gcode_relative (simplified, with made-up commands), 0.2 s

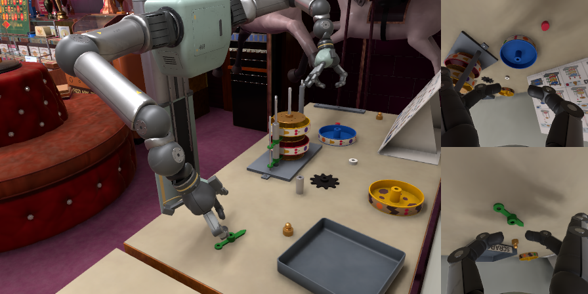R 528 -521 847, 33 37 -87, -66 75 7, 33, tips 0 -26 129, 23 98 133, 0 25 130, -23 103 129. L 514 231 981, 32 -39 -86, 68 73 -8, 42, tips 0 31 129, 23 -102 129, 0 -29 130, -23 -99 132. Base. Camera 942 -1075 1385, -54 73 -43, 82 57 -6

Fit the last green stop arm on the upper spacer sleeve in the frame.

T1 G91 G1 X0.5 Y1.5 Z0.7 A0.0 B0.0 C0.0 S33.0
